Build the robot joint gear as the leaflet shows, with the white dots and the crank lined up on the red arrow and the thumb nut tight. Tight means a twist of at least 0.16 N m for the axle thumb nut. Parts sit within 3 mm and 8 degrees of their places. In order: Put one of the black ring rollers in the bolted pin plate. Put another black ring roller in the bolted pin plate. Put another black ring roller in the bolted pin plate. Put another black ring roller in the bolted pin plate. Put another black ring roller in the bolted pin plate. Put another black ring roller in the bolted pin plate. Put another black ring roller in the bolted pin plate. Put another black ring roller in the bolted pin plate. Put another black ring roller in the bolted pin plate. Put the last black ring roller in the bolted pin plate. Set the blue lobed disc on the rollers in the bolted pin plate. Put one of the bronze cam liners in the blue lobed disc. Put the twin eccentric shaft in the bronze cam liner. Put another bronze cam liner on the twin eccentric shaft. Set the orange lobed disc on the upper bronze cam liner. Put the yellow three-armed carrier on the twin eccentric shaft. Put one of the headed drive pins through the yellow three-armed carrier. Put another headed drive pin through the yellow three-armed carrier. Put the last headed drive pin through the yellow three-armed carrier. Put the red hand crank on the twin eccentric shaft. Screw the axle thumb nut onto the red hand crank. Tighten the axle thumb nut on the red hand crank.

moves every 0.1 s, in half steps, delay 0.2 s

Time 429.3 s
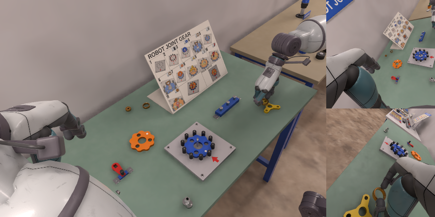C544 R584690440502600501423502436015t524533634i526581636m508555579e705634503 L449585304500600500508500400119t521514652i530370654m506370654e512614249

R385484429m500501499e345456511
R385484429500498503500e342458498
R383482428500498503500e344458487
R383482428500498503500e352460477
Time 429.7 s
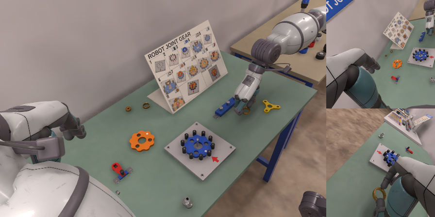C544 R560686424502600501424502435015t524533634i526581636m508556579e671623506 L449584304500600500508500400119t521514652i530370654m506370654e512614249

R382482429500498503500e355468467
R382482429500498503500e363472461
R382482429499498504500e368476452
R383484428499498504500e375482447
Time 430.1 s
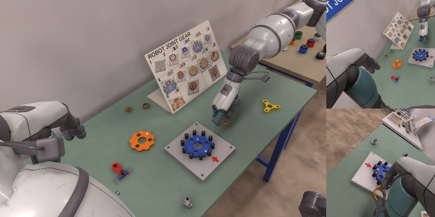C544 R535683409502600501425502434015t524533634i526581636m508556579e640615499 L449585304500600500508500400119t521514652i530370654m506370654e512614249

R395492435500498503500e388492447
R425516455500498503500e422506463
R457536477e453516479
R484548494e480518493
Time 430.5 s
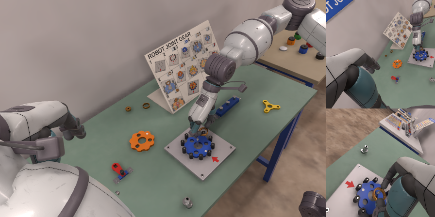C544 R515682395502600501426502432015t524533634i526581636m508556579e617613489 L449585303500600500508500400119t521514652i530370654m506370654e512614249

R496544502
R502538501
R501530498
R503528497
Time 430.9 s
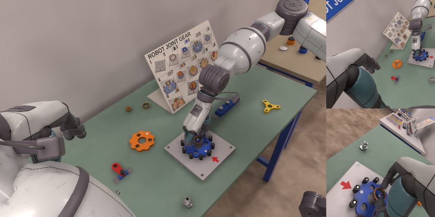C544 R513691394501600501426501432015t524533634i526581636m508556579e614617488 L449584304500600500508500400119t521514652i530370654m506370654e512614249

R503524500
R502514501
hold
hold
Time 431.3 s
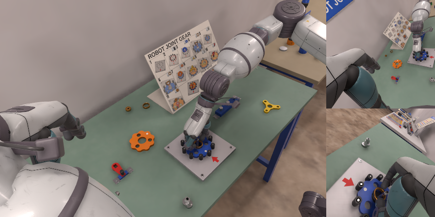C544 R513696394500600501426501432015t524533634i526581636m508556579e613620489 L449584304500600500508500400119t521514652i530370654m506370654e512614249

hold
R497502500494500495500
R496504502488500490500e494522500
R496506505491500489500
R497506503
